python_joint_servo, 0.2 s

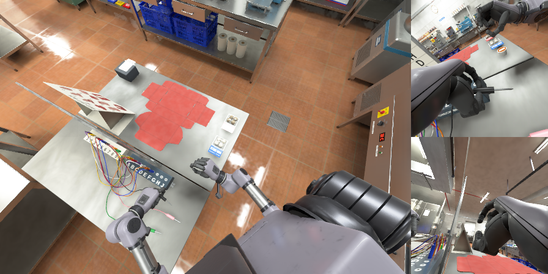R joints -33 -3 106 137 -45 -118, 333 -35 175, 73 63 -28, 44 -10 89, 8, tips 15 30 108, 22 63 109, 5 43 74, -11 40 66, -27 38 60. L joints -20 7 126 44 -81 -46, 311 168 104, -4 -17 -98, -58 81 -12, 1, tips 14 -35 107, 22 -56 109, 5 -45 63, -12 -42 56, -27 -39 52. Torso joints 577. Base. Head -34 69. Camera 206 -32 861, 30 -20 -93, -57 -82 0
right.servo_j([-0.572, -0.059, 1.842, 2.396, -0.788, -2.067])
right.gripper.move(0.008)
right.move_thumb(0.015, 0.030, 0.108)
right.move_index(0.022, 0.063, 0.109)
right.move_middle(0.005, 0.043, 0.074)
right.move_ring(-0.011, 0.040, 0.066)
right.move_little(-0.027, 0.038, 0.060)
left.servo_j([-0.350, 0.124, 2.195, 0.773, -1.410, -0.803])
left.gripper.move(0.001)
left.move_thumb(0.014, -0.035, 0.107)
left.move_index(0.022, -0.056, 0.109)
left.move_middle(0.005, -0.045, 0.063)
left.move_ring(-0.012, -0.042, 0.056)
left.move_little(-0.027, -0.039, 0.052)
torso.move(0.577)
base.move(0.000, 0.000, 0.000)
head.move(-0.601, 1.201)

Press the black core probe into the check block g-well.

right.move_ring(-0.012, 0.041, 0.066)
right.move_little(-0.027, 0.038, 0.059)
left.servo_j([-0.365, 0.136, 2.247, 0.788, -1.311, -0.956])
left.gripper.move(0.000)
left.move_thumb(0.019, -0.052, 0.098)
left.move_index(0.021, -0.041, 0.099)
left.move_middle(0.005, -0.045, 0.062)
left.move_ring(-0.012, -0.043, 0.056)
left.move_little(-0.027, -0.040, 0.051)
